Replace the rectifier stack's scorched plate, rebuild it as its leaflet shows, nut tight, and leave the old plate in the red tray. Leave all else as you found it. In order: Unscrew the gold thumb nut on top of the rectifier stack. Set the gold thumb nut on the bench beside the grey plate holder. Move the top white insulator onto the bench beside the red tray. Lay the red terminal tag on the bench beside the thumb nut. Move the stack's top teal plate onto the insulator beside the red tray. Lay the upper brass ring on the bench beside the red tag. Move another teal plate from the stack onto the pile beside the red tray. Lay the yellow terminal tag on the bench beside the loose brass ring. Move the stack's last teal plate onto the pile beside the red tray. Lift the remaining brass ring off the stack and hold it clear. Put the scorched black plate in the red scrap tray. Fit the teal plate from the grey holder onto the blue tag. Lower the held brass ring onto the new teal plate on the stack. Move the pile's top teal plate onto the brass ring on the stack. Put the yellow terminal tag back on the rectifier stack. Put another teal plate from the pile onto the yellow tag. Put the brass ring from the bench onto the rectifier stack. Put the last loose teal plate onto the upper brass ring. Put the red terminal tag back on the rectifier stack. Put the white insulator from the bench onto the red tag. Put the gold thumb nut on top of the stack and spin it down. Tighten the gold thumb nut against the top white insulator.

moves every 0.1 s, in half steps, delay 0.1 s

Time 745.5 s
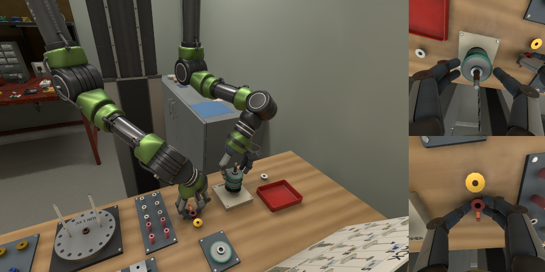C531 R494636359500600500409500458019t500481645i512518647m488517647e411543391 L528611379500600500414500450057t500538645i512464647m488463646e487546453

Rt500497500i500504500m500504500 Lt500495500i500505500m500505500
Rt500497500 L498496500t500495500i500505500m500505500
R500496500t500498500m500504500 L498484502t500498500i500501500m500501500
R500494500i500501500 L498466502t500495499i500503499m500503499
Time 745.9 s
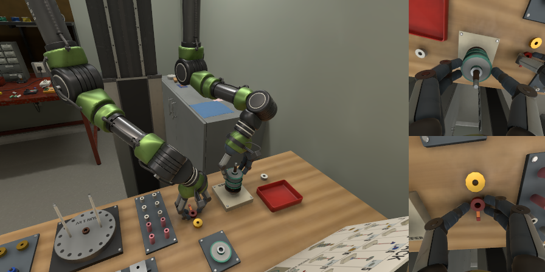C531 R494636359500600500409500458026t500478646i512522647m488520647e411543391 L528611379500600500413500451052t500535646i512467647m488466647e487546453

R498482500 L498436502t500494499i500504499
R498464502 L500412502i500505499m500505499
R507434507 L512408510500496500500t500494499
R519406515 L528424521500492500500
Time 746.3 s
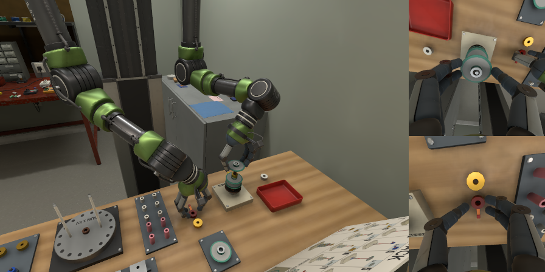C531 R494633359500600500409500458028t500478645i512522647m488522647e410544392 L528601379500600500413500450051t500534645i512467647m488466646e486546454

R537390524t500499500 L552458539500488500500
R549384534 L573492554500484500500
R558382538 L584532560500482500500
R562384542 L586562562502482500500
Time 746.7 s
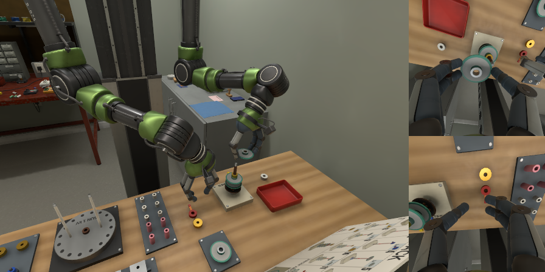C531 R500615362500600500409500458028t500477646i512522647m488522647e408544394 L537595386500600500417500445051t500534645i512467647m488466646e486546452

R569390544 L584580560502482500500
R576400549 L580588559502482500500
R587424555 L577590557500484498500
R595452562 L575592556500484498500
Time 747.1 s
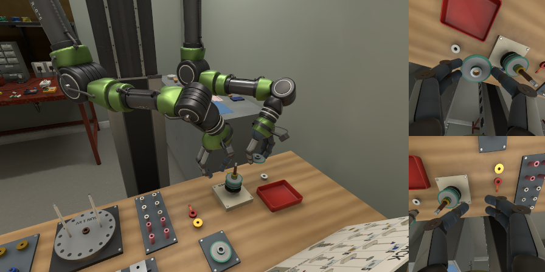C531 R512598370500600500409500458029t500477646i512522647m488522647e414543393 L551608395499600500423499436051t500534645i512467647m488466646e489547449

R590494561 L568592551500486498500
R576528551 L554592541502488498500
R549564536 L533588527502492498500
R524586518 L515580514
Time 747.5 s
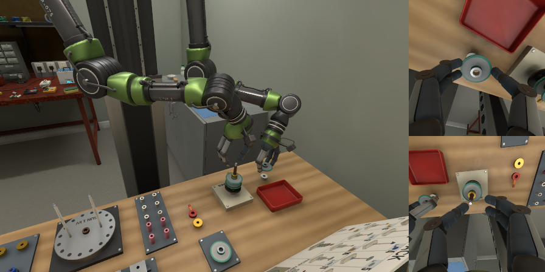C531 R527598379499600500409499458029t500477646i512522647m488522647e426539393 L562623403500600500428500431051t500534645i512467647m488466646e496546446

R505586507 L503562506
R498568502 L498542502
R496542501
L498510502
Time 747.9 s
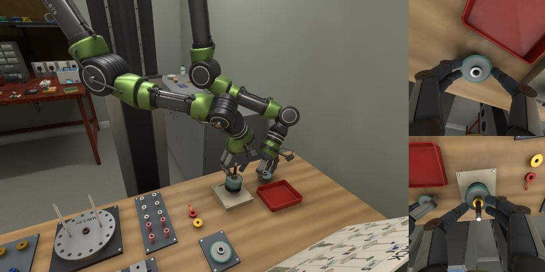C531 R529611380500600500409500458029t500477646i512522647m488522647e430537393 L563633404500600500429500430051t500534645i512467647m488466646e500546445

hold
hold
hold
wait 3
R496498501
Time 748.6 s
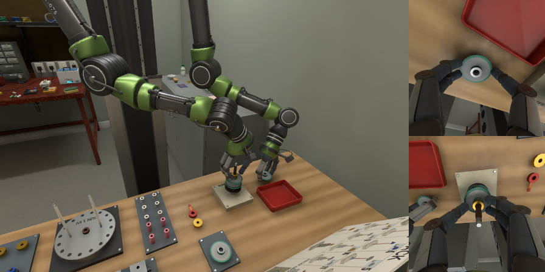C531 R529612380500600500409500458029t500477646i512522647m488522647e431537393 L564634404500600500429500430051t500534645i512467647m488466646e501546445

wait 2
R496498501500498500500t500504500i500495500m500495500 L496496501t500496499i500504499m500503500
R498498502500496500500t500505500i500494500m500494500 Lt500499500i500501500m500501500
R498498502500498498500t500505500 Lt500501500i500499500m500499500
R498498502500502498500t500505500i500494500m500494500 Lt500502500i500498500m500498500
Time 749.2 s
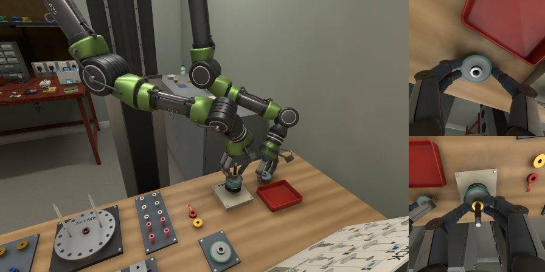C531 R528612380500600500410500457021t500480646i512518647m488519647e431537393 L563634404500600500429500430052t500535645i512466647m488465646e501546445

Rt500505500i500494500m500494500 Lt500503500i500496500m500496500
Rt500505500i500494500m500494500 Lt500504500i500495500m500495500
Rt500501500i500498500m500498500 L498496500t500505500i500495500m500496500
R496496501t500504498i500497498m500497498
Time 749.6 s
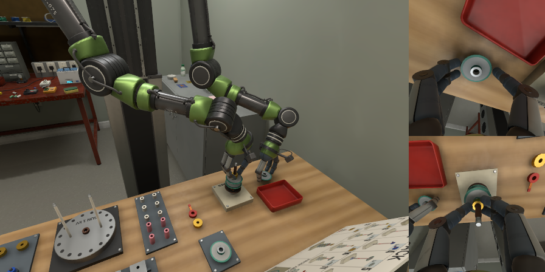C531 R529612380501600500409501458013t500484646i512514648m488514648e430537393 L563634404500600500429500430059t500538645i512462647m488462646e501546445

R496482501t500507497i500494497m500494497
R498462500t500509496i500493497m500493497 L498494500
R498428500 L498480500
R494404501i500493498 L496460501
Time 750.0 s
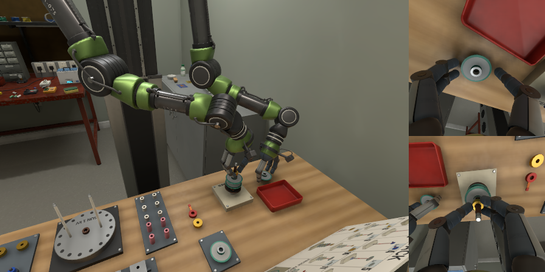C531 R529609380501600500409501458012t500485645i512514647m488514647e430537393 L564634404500600500429500430064t500541645i512460647m488460646e501546445

R482398499i500492497m500493497 L486430492500502500500
R465412496 L471404485500504500500
R436446493 L452388470500510500500
R409486490 L436384461500512500500
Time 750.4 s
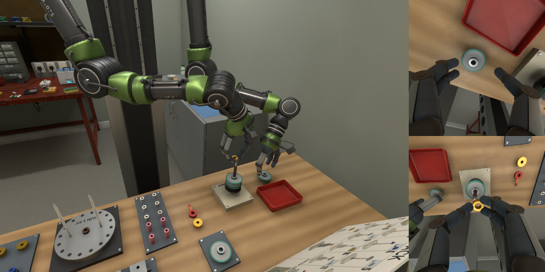C531 R526594380501600500409501458011t500485645i512514647m488513646e426539394 L561622402500600500428500431064t500541645i512460647m488460646e497546446

R396530488 L427384454500514500500
R394564489 L422386451500516500500
R399588490 L415396446500518502500
R403600489 L408410439498520502500
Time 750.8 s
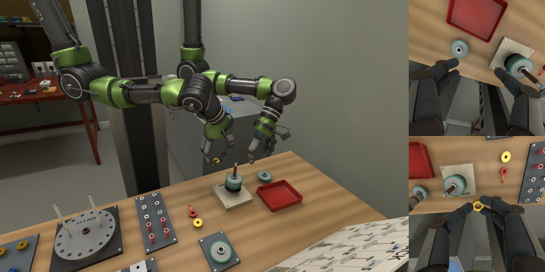C531 R510599378501600500409501458011t500485645i512514647m488513646e413544396 L550604394501600500423501437064t500541645i512460647m488460646e489547449

R403604489 L401440435498520502500
R405606491 L398470433498522502500
R413604491 L412514443500518502500
R426604493 L431552458500514500500
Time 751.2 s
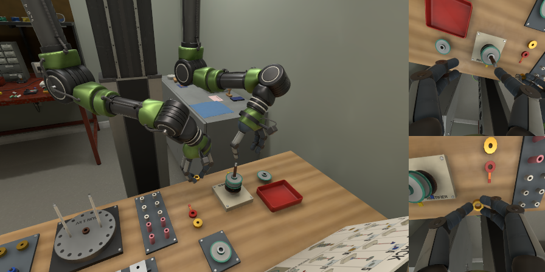C531 R495616376501600500409501458011t500485645i512514647m488513646e400546399 L535595384500600500416500446064t500541645i512460647m488460646e487546452

R450598495 L459590475
R471588499 L480608489
R488568500 L491600497
R496548501 L498578502
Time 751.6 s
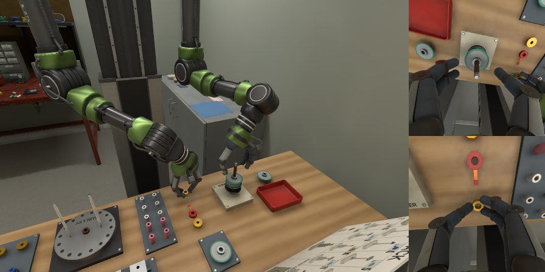C531 R487631375501600500409501458011t500485645i512514647m488513646e396546400 L528608379500600501413501450064t500541645i512460647m488460646e487546453

R498526502 L498548502
hold
hold
R498500500
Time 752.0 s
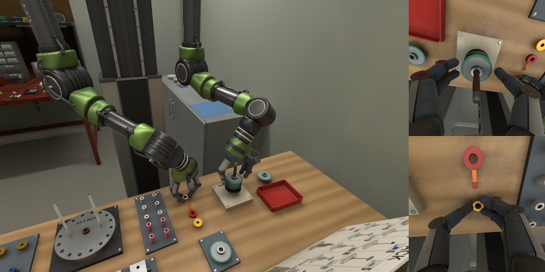C531 R487636375500600500409501458011t500485645i512514647m488513646e398546400 L528617379500600500413500450064t500541645i512460647m488460646e487546453

hold
hold
Rt500504499i500496499m500497500 Lt500495500i500505500m500505500
R498498500t500501500i500500501m500499500 L498498502500498500500
Rt500498500i500502500m500501500 Lt500495500i500505500
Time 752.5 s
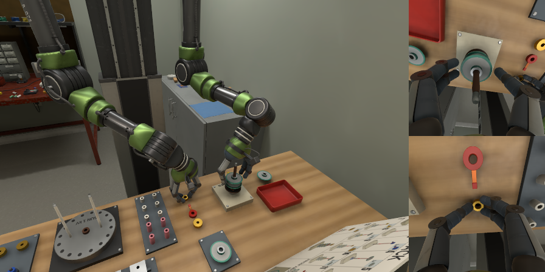C531 R487636375501600500409501458011t500485645i512514647m488513646e398546400 L528617379500600500413500450063t500541645i512460647m488461646e487546453

R498498502t500497500i500503500m500503500 L498498502500500500500t500495500i500505500m500505500
R498498502t500496499i500504499m500504499 L498498500498502500500t500495500i500505500m500505500
Rt500492500i500509500m500509500 L498496500t500499500i500505500
R498496500t500492500i500509500m500510500 L498482500t500498500i500501500m500501500
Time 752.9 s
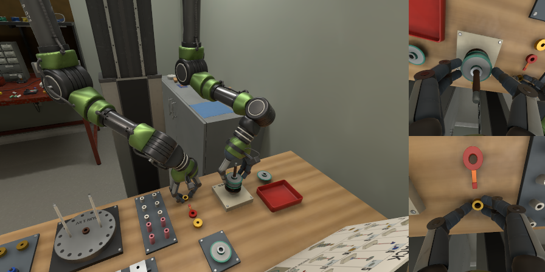C531 R487636375501600500409501458017t500482645i512516647m488515646e398546400 L528617379500600500413500450053t500535645i512466647m488466646e487546453

R498494500 L498464502t500495499i500503499m500503499
R498480500 L498430502t500493499
R500460502 L498400502i500504499m500504499
R513428504 L503388506
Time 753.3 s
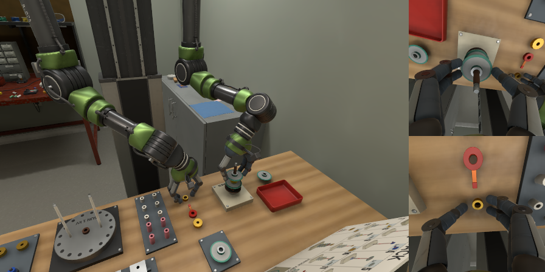C531 R487635375501600500409501458033t500474645i512525647m488525646e397546400 L528612379500600499413500450052t500535645i512467647m488466646e487546453

R530400507 L512396512502498500500m500505500
R550384507t500499501 L535428526502492500500
R567380508 L560464542502486502500
R577378510 L581506556500482502500
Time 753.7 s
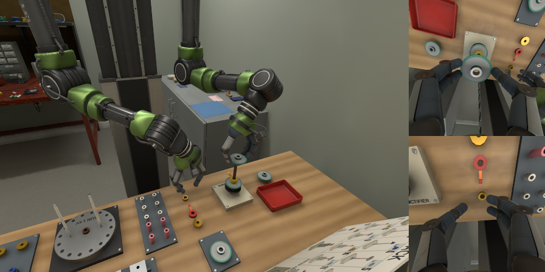C531 R491621375501600500409501458034t500474645i512525647m488525647e396546400 L530595381500600500414500449051t500534645i512466646m488466646e486546453

R583380511 L591540563500480500500
R592390514 L591566565500480500500
R602404516 L587582566502482498500
R615434516 L587588564502482498500
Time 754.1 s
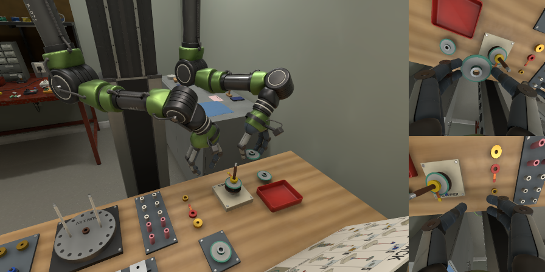C531 R504602377501600500409501458035t500473646i512525647m488525647e406545398 L544599390499600500420499440051t500534645i512466646m488466647e488546451

R619466515 L582590562502482498500
R600512514 L575592556500484498500
R575552511500500500500 L561592546500486498500
R542592507 L540588531
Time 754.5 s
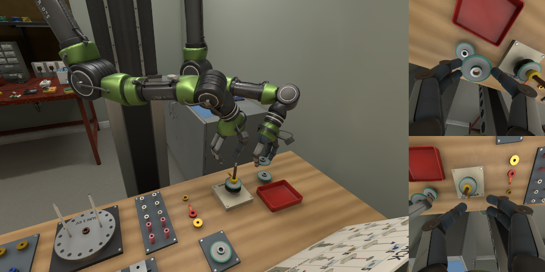C531 R523595379500600500409500458035t500473646i512525647m488525647e423540394 L558614400499600500426499433051t500534645i512466646m488466647e493546447

R517610503 L519582517
R500602502 L503564508
R496580501 L498544502
R496548501 L498524500
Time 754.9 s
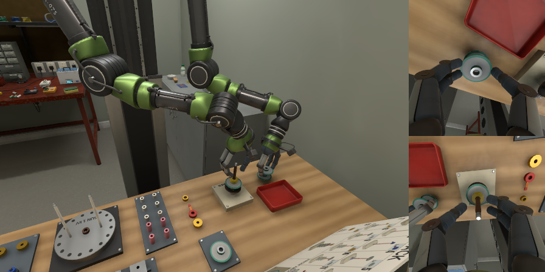C531 R529611380499600500409500458035t500473646i512525647m488525647e430537393 L564628404500600500429500430051t500534645i512466646m488466647e499546445

hold
hold
hold
hold
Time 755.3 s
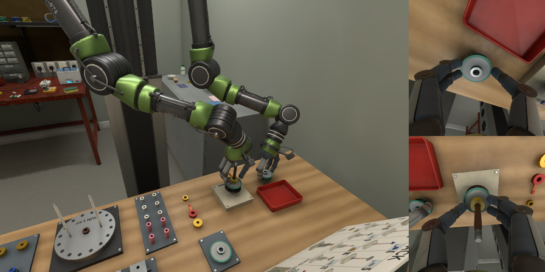C531 R528617380500600500409500458035t500473646i512525647m488525647e432536393 L564632404500600500429500430051t500534645i512466646m488466647e500546445

R496500501500498500500t500505500i500495500m500496500 L496496501t500496500i500503500m500504500
Rt500506500m500495500 Lt500499500i500501500m500501500
Rt500506500i500494500 Lt500501500i500499500m500499500
R498498502500502500500t500506500i500494500m500495500 Lt500502500i500498500m500498500
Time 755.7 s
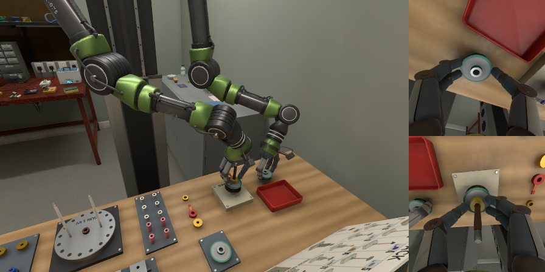C531 R528618380500600500410500457027t500477646i512522647m488522647e432536393 L563631404500600500429500430052t500535646i512466647m488466647e500546445

Rt500506500i500494500m500495500 Lt500503500i500496500m500496500
Rt500506500i500494500m500495500 Lt500504500i500495500m500495500
Rt500501499i500499499m500495500 L498496502t500505500
R496496501t500504498i500497498m500498499
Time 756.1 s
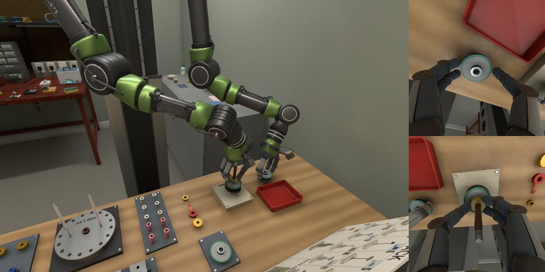C531 R528617380500600500409500458020t500481647i512518648m488518647e432536393 L564631404500600500429500430059t500538646i512462647m488462647e500546445

R496484501t500508497i500494498m500496499 Lt500502500
R498464500m500497498 L498494500
R498432500t500507498i500495499 L498478500
R496402501 L494458499
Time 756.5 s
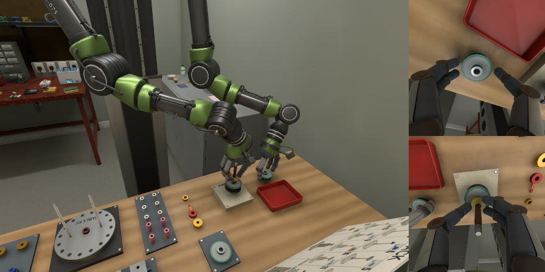C531 R528614380500600500409500458019t500482646i512518647m488518647e431536393 L564631404500600500429500430064t500541646i512461647m488460647e500546445

R494386501 L482428491500502500500
R488386502 L468402481500506500500
R468410504 L447388467500510500500
R442440504 L431386458500514500500
